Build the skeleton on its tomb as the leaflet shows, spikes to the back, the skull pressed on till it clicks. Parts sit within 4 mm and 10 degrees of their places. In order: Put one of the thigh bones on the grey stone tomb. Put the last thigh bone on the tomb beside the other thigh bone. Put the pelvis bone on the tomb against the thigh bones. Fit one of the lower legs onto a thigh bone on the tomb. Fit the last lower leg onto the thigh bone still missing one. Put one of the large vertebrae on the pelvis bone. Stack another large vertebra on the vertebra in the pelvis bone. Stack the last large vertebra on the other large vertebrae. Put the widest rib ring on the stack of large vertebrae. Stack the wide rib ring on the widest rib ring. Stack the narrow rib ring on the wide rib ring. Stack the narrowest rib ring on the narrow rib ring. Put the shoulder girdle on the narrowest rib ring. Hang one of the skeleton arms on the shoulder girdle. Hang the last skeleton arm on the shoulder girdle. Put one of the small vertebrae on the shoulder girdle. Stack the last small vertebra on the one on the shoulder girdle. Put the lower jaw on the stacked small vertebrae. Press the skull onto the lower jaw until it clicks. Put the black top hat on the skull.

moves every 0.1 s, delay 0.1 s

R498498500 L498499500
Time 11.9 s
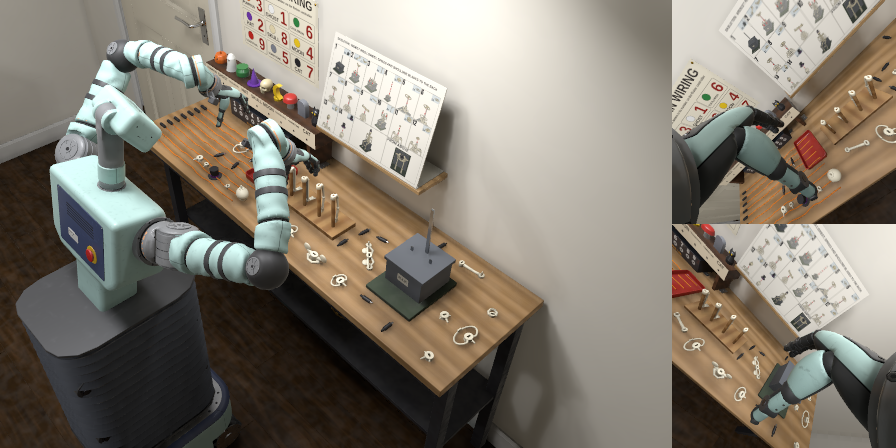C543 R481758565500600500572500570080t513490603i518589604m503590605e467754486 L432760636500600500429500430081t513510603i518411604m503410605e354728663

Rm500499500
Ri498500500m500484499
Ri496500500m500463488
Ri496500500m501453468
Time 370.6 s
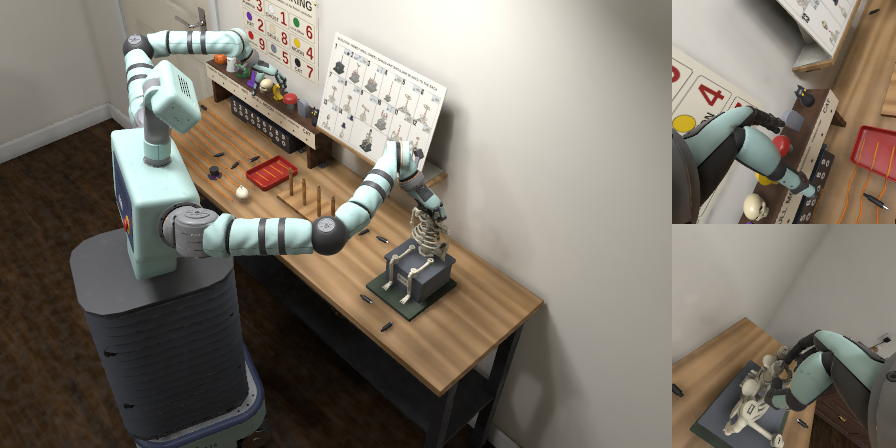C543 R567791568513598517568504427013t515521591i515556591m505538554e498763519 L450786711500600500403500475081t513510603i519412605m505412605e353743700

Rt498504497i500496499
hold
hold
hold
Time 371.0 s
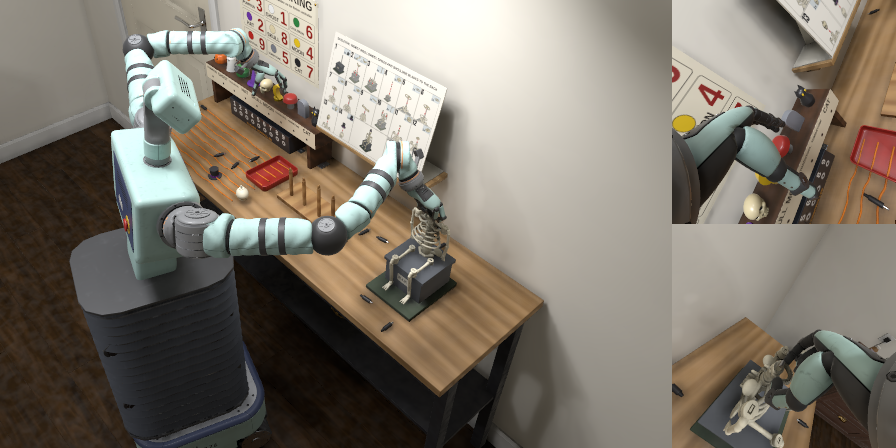C543 R567791568513598517568504427013t514521591i514556591m505538554e498763519 L450786711500600500403500475081t513511603i519412605m505410605e353743700

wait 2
Rt499504498
Rt499502499i500498499
Rt500499500i500500501
Ri500501500
Rt500498500i500502500
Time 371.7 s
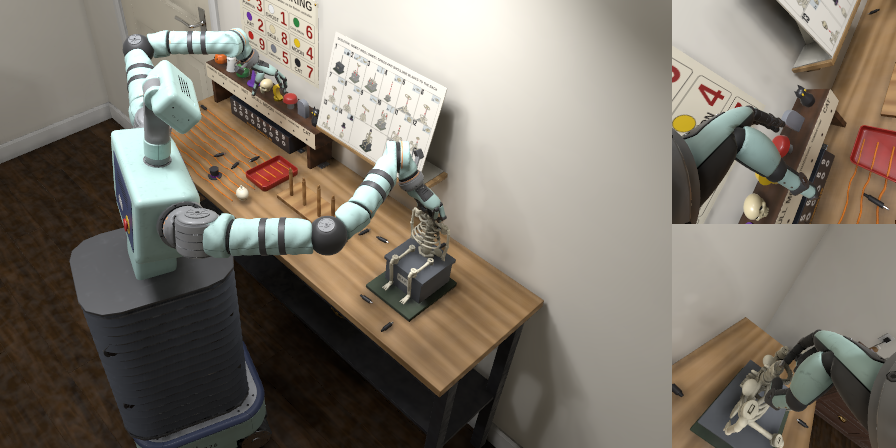C543 R567791568513598517568504427014t515520591i514557592m505538554e498763519 L450785711500600500403500475081t513511603i519412605m505410605e353743700

Rt499498500i500502500
Rt499496500i500504500
Rt499491500i499508500m500499503
Rt498492500m500499505
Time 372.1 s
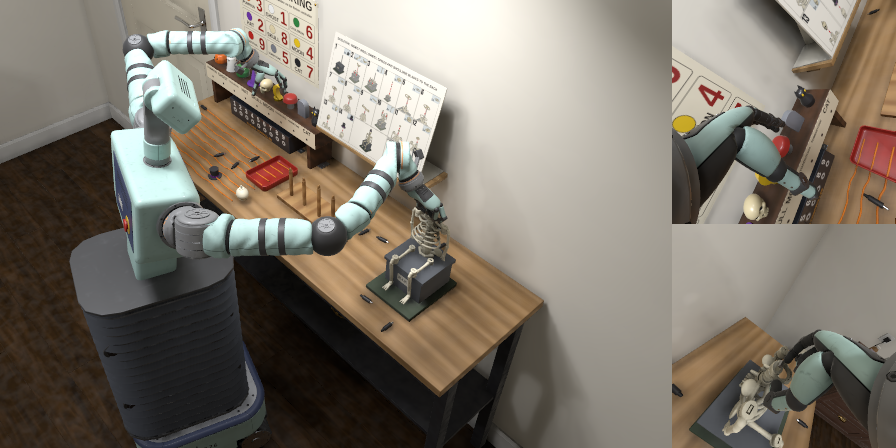C543 R567791567513598517568504427019t514517591i514560592m505538554e498763519 L450785711500600500403500475081t513511603i519412605m505410605e354743700

Rt499496500m500499506
Rm500500505 Lt500498501i501501500m500501500
R498494498 L498501496500502500500t500491501i501506500m500507500
R497488497 L497505490499505500500i500511500m500512500
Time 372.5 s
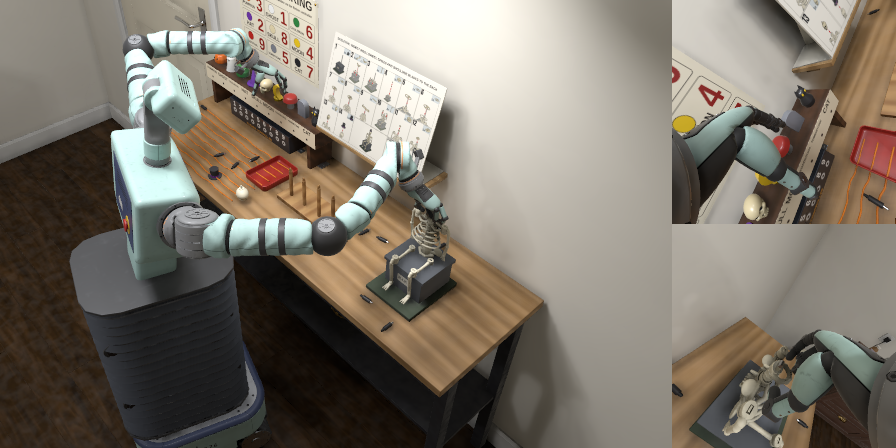C543 R567790567513598517568504427027t513511591i513566592m505537561e498762519 L450786711499600500403499476081t513509604i520415606m505412605e353743700

R492485493499499501500m500500501 L496510484498509499500t500488501m500512501
R486486486498499501500 L495514480497513499500t500497501i500498500m500501500
R479488478497499502500 L494516478496515500500t500494501i500499500m500501500
R473491472496498503500 L494517477495516500500t500502499i500502500m500503500
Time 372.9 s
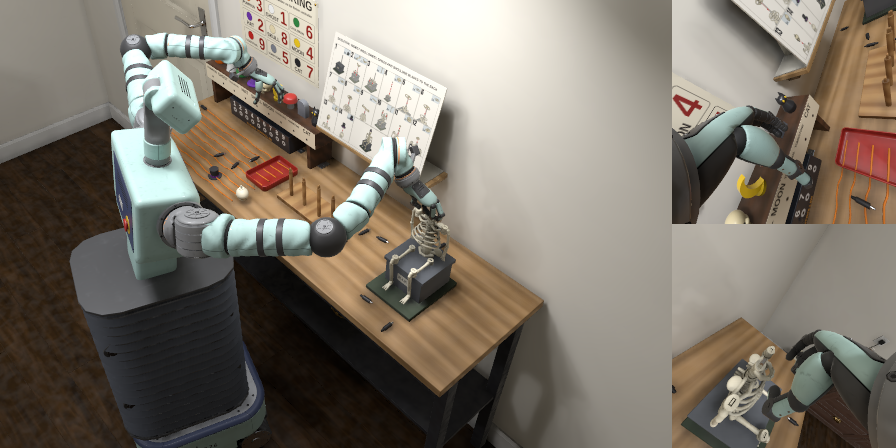C543 R562785563512598515569503428027t513511591i513566592m505537562e498760515 L448791704500600497400500491067t513499606i520420606m505421605e352743699

R470495467496497504500 L495516477495516500500i500504500m500504500
R469497463495497505500 L495515477495516500500t500501499i500502500
R470499461494497505500 L496515478496517500500t500501500
R470501461494497505500 L496515480496517501500t500496501i500502500m500502500
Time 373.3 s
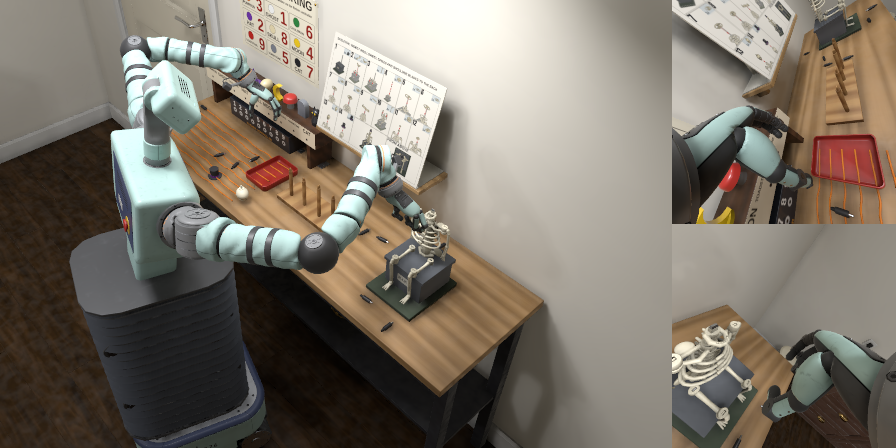C543 R549784549507599509572501431027t513511591i513566592m505537562e494756499 L446799694498599490401500517064t513500605i520424606m505424605e352744699

R471502463495497505500 L495515480495517501500t500498500i500501500m500501500
R473502465496497504500 L495515480495517501500m500501500
R478501470496498503500 L496515480496516502500t500495500i500502500m500503500
R484501478497499503500 L496514480496516502500t500500499i500499500m500499500
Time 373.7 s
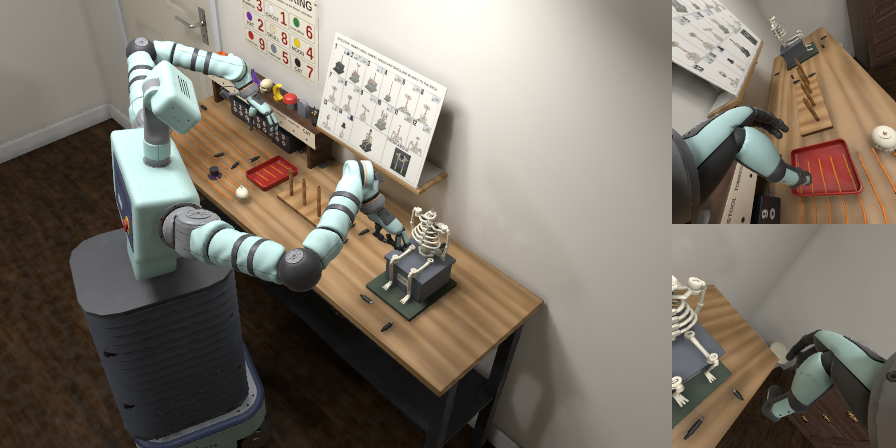C543 R537785533502600502576500435027t513511591i513566592m505537562e485752483 L444807685493599484409500542060t513498605i520425605m505425605e355747701

R491500487 L496515480496517502500t500499500i500501500m500500499
R496500495 L496515480497517503500t500501500i500499500m500498500
L496515480497516503500
L496515479497516503500
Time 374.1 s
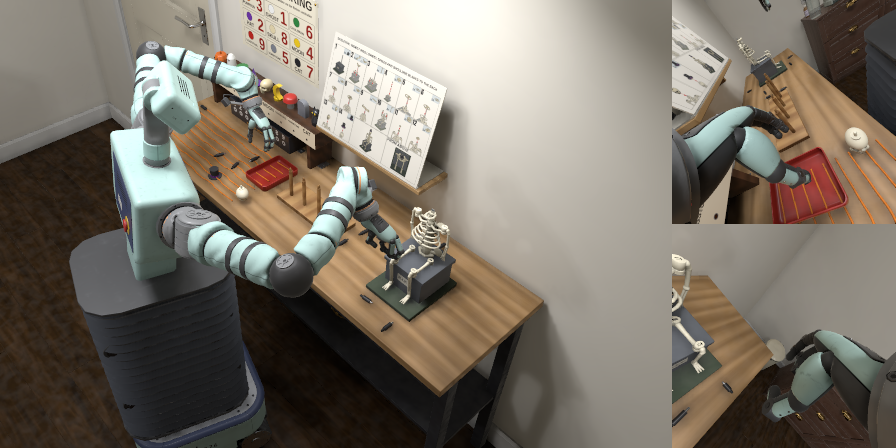C543 R534786528500600500576500435027t513511591i513566592m505537562e481750477 L442815675484597482425500566059t513497605i520425606m505425605e363752704

R499498499 L495516478497517503500
L495517477497517503500e523512503
L495517477497516503500
L495516477498515503500
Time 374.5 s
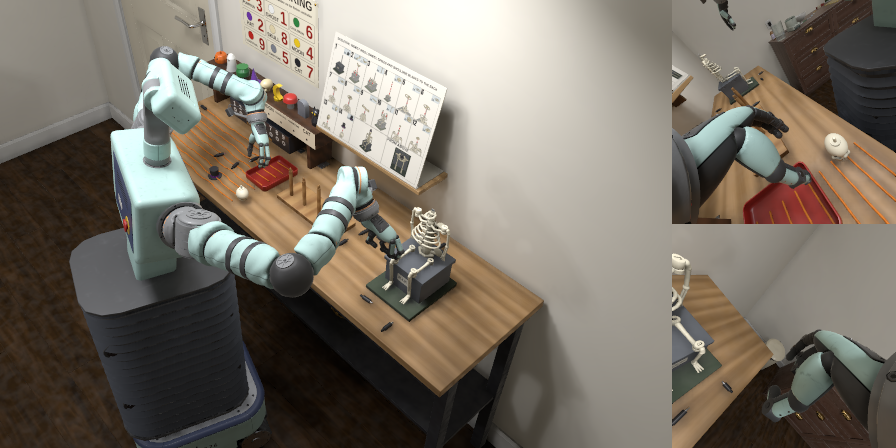C543 R534785528500600500576500435027t513511591i513566592m505537562e481750477 L440823665475595483444500583060t513497605i520425606m505424605e373758706

L496514480499512503500
L497510485499508502500
L497505491499505501500
hold
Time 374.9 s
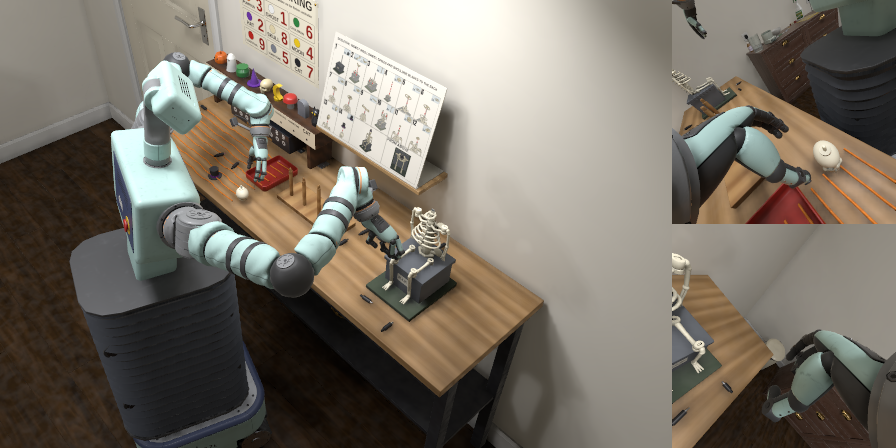C543 R534785528500600500576500435027t513511591i513566592m505537562e481750477 L439828658469594485456500590060t513497605i520425606m505424605e378761706

L499499499
hold
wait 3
R499499501
hold
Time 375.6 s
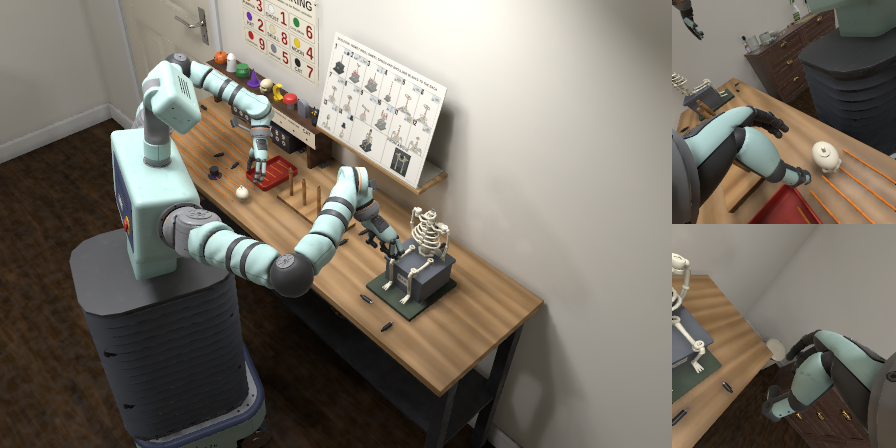C543 R534785528500600500576500435027t513511591i513566592m505537562e481750477 L439828658469594485457500590060t513497605i520425606m505424605e379762706

R499498500
hold
hold
L492503496
L485507493
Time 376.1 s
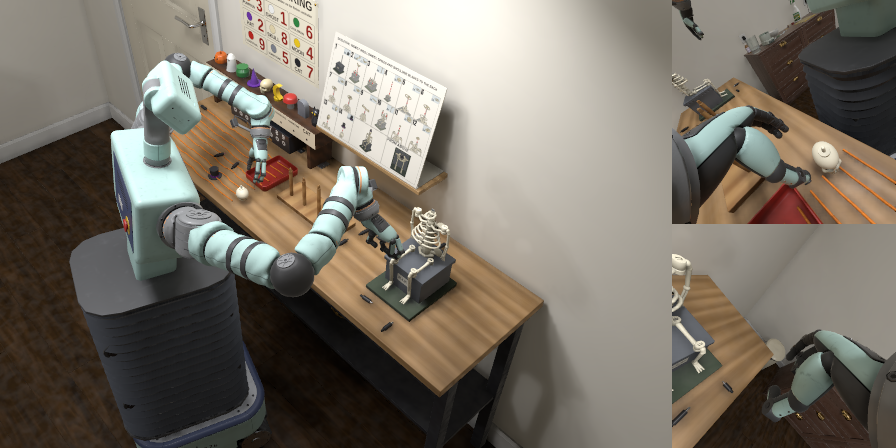C543 R534785529500600500576500435027t513511591i513566592m505537562e481750478 L439828658469594485457500590060t513497605i520425606m505424605e379762706

L482510492
L482512492
L486513493
L491513495
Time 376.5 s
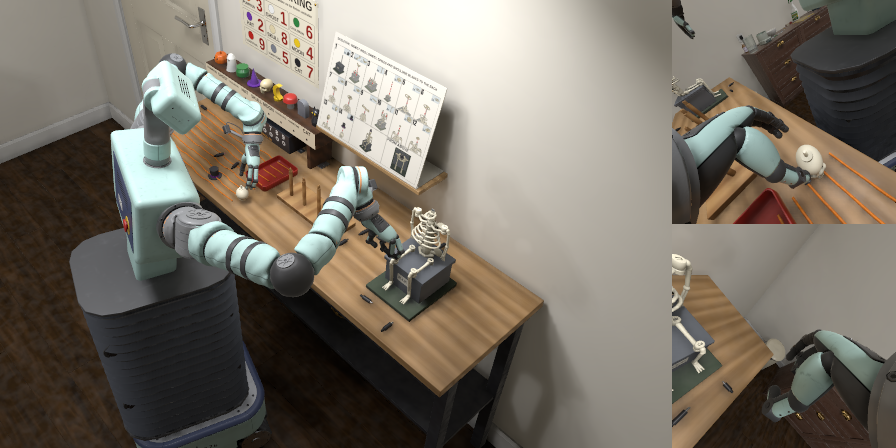C543 R534785529500600500576500435027t513511591i513566592m505537562e481750478 L432833655469594485457500590060t513497605i520425606m505424605e375763706

L495512498
L498510499
L499509500
L499509500
